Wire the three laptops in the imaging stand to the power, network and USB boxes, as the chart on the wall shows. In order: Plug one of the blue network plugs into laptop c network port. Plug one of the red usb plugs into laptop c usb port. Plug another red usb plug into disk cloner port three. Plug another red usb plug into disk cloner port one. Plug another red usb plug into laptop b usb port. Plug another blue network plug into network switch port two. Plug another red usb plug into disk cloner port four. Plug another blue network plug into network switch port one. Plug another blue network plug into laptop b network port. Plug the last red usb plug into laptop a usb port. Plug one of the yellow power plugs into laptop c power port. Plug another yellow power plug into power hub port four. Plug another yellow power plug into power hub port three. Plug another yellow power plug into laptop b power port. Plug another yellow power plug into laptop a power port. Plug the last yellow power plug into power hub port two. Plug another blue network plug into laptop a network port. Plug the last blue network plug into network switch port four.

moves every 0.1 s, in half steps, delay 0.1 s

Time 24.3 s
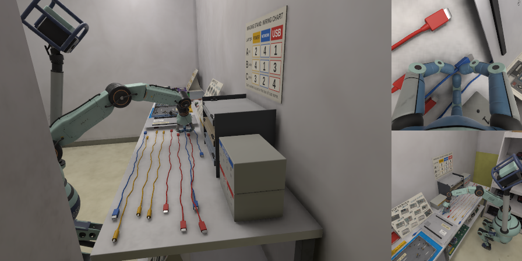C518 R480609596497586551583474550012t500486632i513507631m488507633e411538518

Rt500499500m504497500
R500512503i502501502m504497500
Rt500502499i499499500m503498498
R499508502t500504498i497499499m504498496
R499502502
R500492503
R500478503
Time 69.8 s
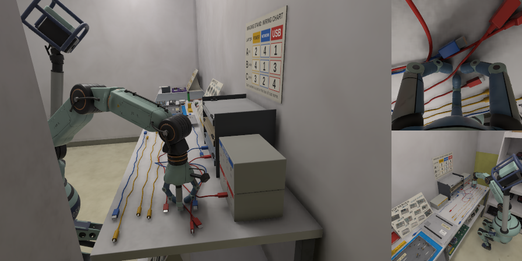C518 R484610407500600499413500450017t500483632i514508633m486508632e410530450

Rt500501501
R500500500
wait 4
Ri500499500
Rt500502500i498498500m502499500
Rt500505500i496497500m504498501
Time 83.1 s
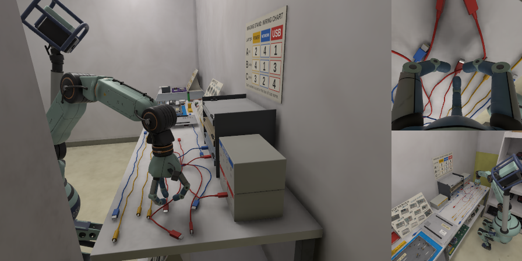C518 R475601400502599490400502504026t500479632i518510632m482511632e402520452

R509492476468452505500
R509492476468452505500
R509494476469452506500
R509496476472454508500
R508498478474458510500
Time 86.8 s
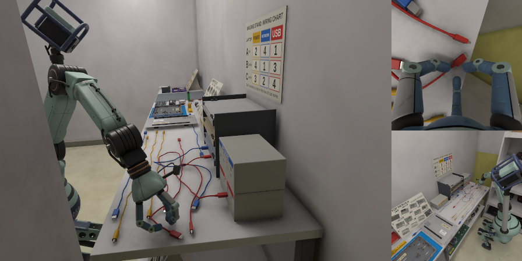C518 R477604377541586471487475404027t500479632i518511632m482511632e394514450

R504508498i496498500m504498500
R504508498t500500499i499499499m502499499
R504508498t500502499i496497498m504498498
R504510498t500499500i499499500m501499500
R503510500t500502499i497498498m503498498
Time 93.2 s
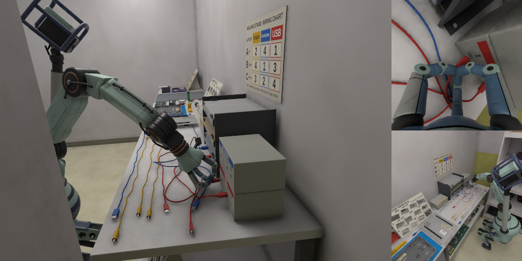C518 R508602427558582506544475414001t500491633i506504630m493506634e401516460

R512498505500508500500t500507495i494497496m510493492
R513498503t500508494i494496495m511492491
R514500501
R517500501
R516500500i494497496
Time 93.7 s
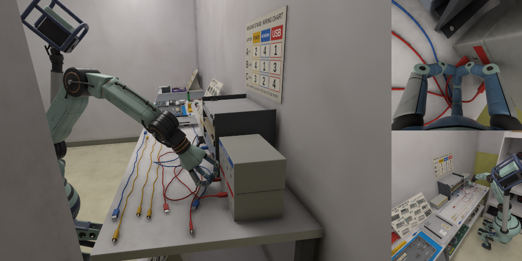C518 R509602427557582503539475411001t500491633i506503630m492506634e402517461

hold
hold
R497500500m510493492
R480496499t500505496i498499498m506496494
R460482495t500495499i506504501m497500497
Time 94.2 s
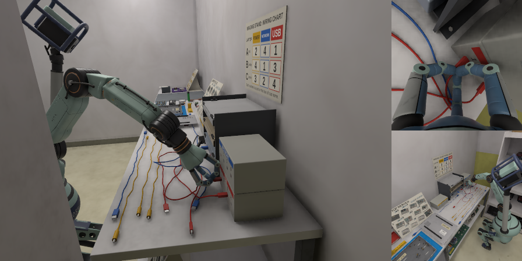C518 R510601427558582503539475412001t500491633i506503630m492506634e401517461

R446462490502504501500t500488500i511507502m490504499
R456466469505516507500t500487501i511507502m488506501
R472482449510532513500i508505502
R486492439512544517500
R490496440512552520500
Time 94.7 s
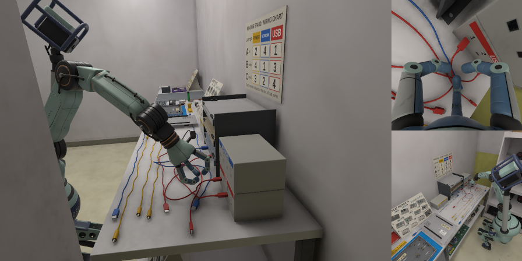C518 R499595421554584499529480407024t500479633i517510632m483510632e395511461

R492500444509556520500
R493502445506558518500
R494500448501560514500
R492502450498560512500
R494502451494560508500
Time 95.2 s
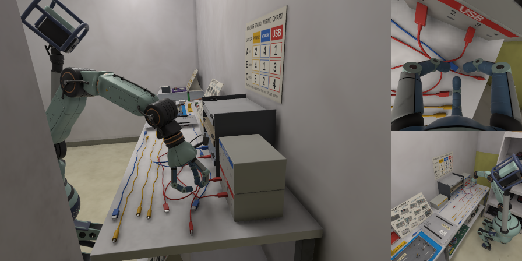C518 R496595405535592483481489402027t500478633i518511633m482511632e401517457

R494502451489560507500
R494504456487558503500
R495508459484556500500
R495510462483552499500
R497512466484546497500
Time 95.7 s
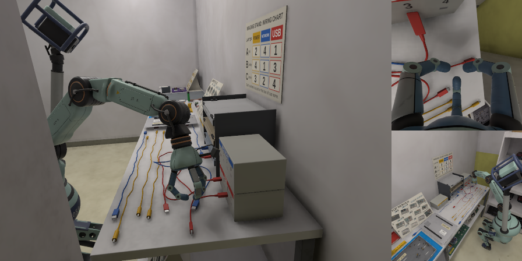C518 R494596392515591461434480428027t500478633i518511633m482511632e408525454

R497520472487536497500
R498528475490526500500
R498532483495514503500
R499530492
R498520499
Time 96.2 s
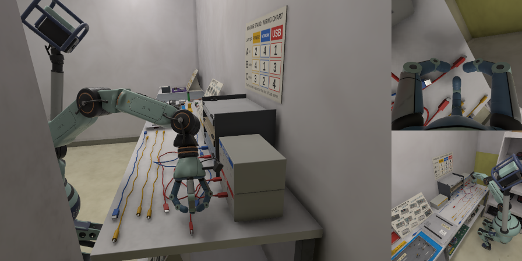C518 R493601384502586449416475453027t500478633i518511633m482511632e414534452

R500508500502500501500
hold
R500500500500500500500
hold
hold
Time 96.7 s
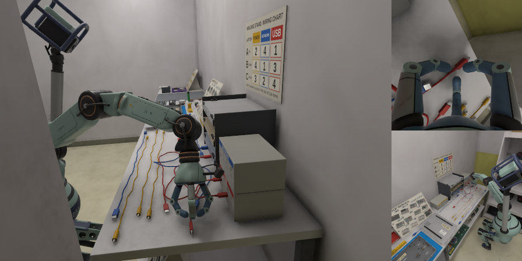C518 R493604383501586450416474453027t500478633i518511633m482511632e414535452

R496502489
R495504478500498500500
R493504474501496498500
R495504475
R493506476498498499500
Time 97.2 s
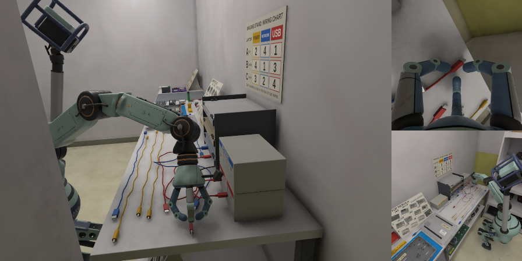C518 R492605380503586450416474452027t500478633i518511633m482511632e414535450

R495510478498498499500
R497514487
R498518496
R497512500
R497502500
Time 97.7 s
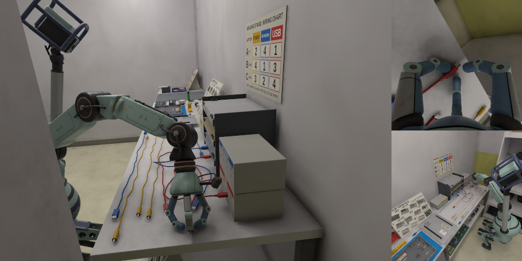C518 R491608375504586449417475451027t500478633i518511633m482511632e414536448

R494494501
R493492499
R490492500
R488492498
R486494499
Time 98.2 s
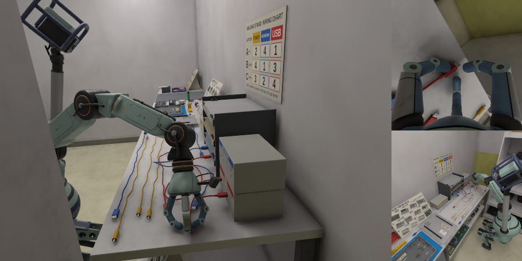C518 R489607375504586449417475451027t500478633i518511633m482511632e412534448

R486496499
R486498499
R487498500
R493490502
R499486507
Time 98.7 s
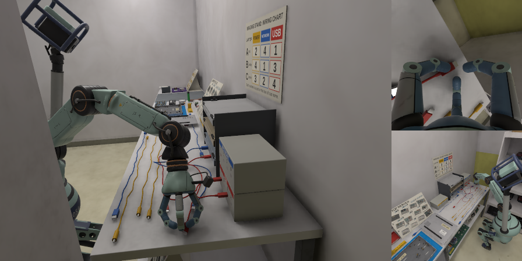C518 R485606375504586449417475451027t500478633i518511633m482511632e410530449

R502490517
R502496523
R502500525
R504500524
R502500523
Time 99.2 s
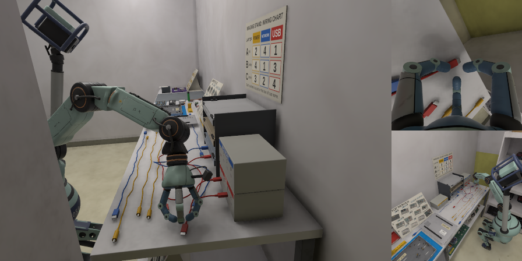C518 R486604380504586449417475451027t500478633i518511633m482511632e409528452

R502500520
R501500511
hold
hold
Rt500506500i496497500m504498500
R502502501500506500500
